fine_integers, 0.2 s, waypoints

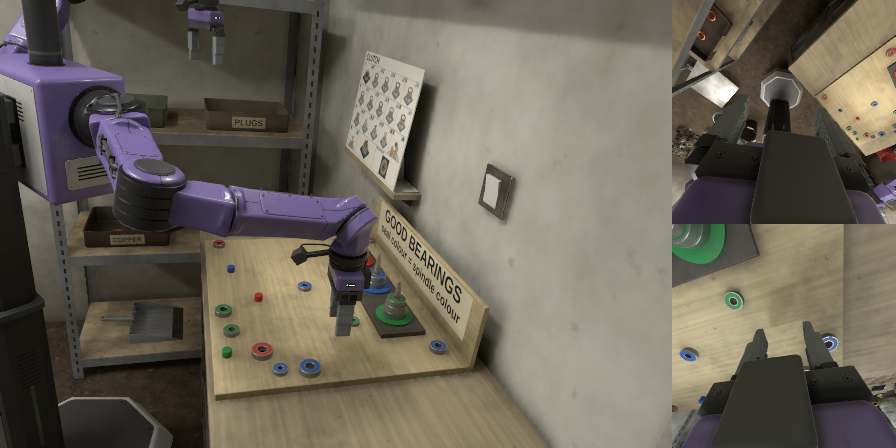R 246 -678 934, 1 -1 -100, -66 -75 0, 52. L 492 50 1316, 0 0 -100, 0 -100 0, 94. Base. Camera -412 -1122 1481, 74 54 -40, 62 -78 11
24577,-67840,93353,29358,-11082,117,5232,49223,5023,131632,-31414,4,12,9400,0,0,0

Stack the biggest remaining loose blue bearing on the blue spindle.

18156,-68958,91928,29482,-10813,57,5232,49197,5032,131593,-31418,3,-8,9400,-6,0,7
